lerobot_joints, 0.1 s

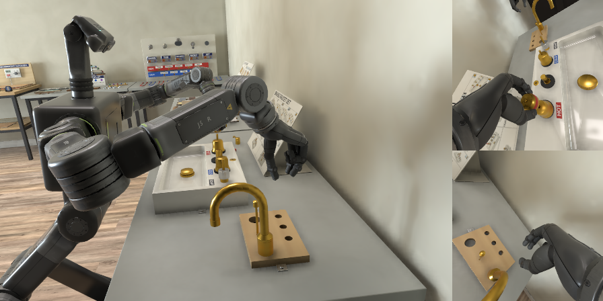R joints 108 65 -86 92 93 -69 5, 544 -337 221, 0 0 -100, 92 39 1, 27, tips 15 26 125, 24 68 126, 6 68 125, -10 41 66, -21 39 60. L joints 85 70 -62 113 106 -73 -18, 427 248 185, 0 -1 -100, -49 87 -1, 32, tips 15 -22 124, 25 -69 125, 6 -70 125, -10 -42 56, -22 -42 51. Torso joints 239. Base. Camera 367 -1003 519, 7 94 -33, 99 -10 -6
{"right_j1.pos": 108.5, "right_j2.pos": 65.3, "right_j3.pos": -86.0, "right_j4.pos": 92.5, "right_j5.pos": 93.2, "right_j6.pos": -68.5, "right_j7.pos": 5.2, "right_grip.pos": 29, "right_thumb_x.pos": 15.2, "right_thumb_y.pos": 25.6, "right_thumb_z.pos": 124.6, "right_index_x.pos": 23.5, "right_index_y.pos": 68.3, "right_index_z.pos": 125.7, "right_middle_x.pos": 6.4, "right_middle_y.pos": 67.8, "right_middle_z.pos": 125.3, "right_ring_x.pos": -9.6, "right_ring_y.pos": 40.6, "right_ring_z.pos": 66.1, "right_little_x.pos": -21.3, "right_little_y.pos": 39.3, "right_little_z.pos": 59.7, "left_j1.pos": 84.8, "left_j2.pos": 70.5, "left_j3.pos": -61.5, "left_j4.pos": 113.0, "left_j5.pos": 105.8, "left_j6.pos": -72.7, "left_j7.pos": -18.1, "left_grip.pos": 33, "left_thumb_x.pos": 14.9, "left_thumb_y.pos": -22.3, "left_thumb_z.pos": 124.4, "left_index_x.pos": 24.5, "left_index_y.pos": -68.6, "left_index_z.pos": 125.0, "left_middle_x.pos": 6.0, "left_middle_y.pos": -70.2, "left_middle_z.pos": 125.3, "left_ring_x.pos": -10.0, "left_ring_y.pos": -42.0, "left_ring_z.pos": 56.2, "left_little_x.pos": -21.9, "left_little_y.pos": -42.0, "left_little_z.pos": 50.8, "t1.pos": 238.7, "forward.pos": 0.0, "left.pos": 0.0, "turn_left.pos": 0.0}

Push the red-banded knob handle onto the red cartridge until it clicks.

{"right_j1.pos": 108.5, "right_j2.pos": 65.3, "right_j3.pos": -86.0, "right_j4.pos": 92.5, "right_j5.pos": 93.2, "right_j6.pos": -68.5, "right_j7.pos": 5.2, "right_grip.pos": 28, "right_thumb_x.pos": 14.9, "right_thumb_y.pos": 25.5, "right_thumb_z.pos": 124.7, "right_index_x.pos": 23.4, "right_index_y.pos": 67.8, "right_index_z.pos": 125.9, "right_middle_x.pos": 6.4, "right_middle_y.pos": 67.7, "right_middle_z.pos": 125.6, "right_ring_x.pos": -9.6, "right_ring_y.pos": 40.6, "right_ring_z.pos": 66.2, "right_little_x.pos": -21.1, "right_little_y.pos": 39.3, "right_little_z.pos": 59.7, "left_j1.pos": 84.4, "left_j2.pos": 70.6, "left_j3.pos": -61.6, "left_j4.pos": 113.0, "left_j5.pos": 105.6, "left_j6.pos": -72.3, "left_j7.pos": -18.4, "left_grip.pos": 18, "left_thumb_x.pos": 18.0, "left_thumb_y.pos": -53.5, "left_thumb_z.pos": 114.2, "left_index_x.pos": 22.1, "left_index_y.pos": -52.3, "left_index_z.pos": 120.1, "left_middle_x.pos": 5.7, "left_middle_y.pos": -54.5, "left_middle_z.pos": 119.6, "left_ring_x.pos": -10.4, "left_ring_y.pos": -41.5, "left_ring_z.pos": 56.9, "left_little_x.pos": -21.5, "left_little_y.pos": -42.0, "left_little_z.pos": 50.6, "t1.pos": 238.7, "forward.pos": 0.0, "left.pos": 0.1, "turn_left.pos": 0.0}
